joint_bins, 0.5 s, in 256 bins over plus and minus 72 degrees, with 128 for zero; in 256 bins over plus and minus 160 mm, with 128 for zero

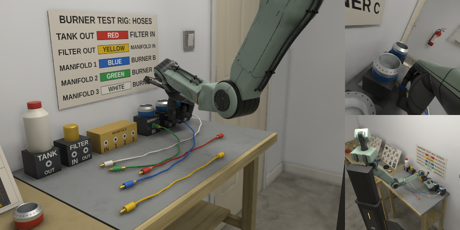R joints 52 25 78 -33 -84 74, 393 -562 27, 13 -9 -99, -58 -82 0, 0, tips 22 42 128, 24 68 130, 8 54 76, -14 52 67. Torso joints 747. Base. Camera 304 675 383, 8 -96 -25, -100 -8 -2

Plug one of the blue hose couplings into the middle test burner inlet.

127 131 124 128 129 130 0 128 128 128 128 128 128 128 128 128 128 128 128 128 128 128 128
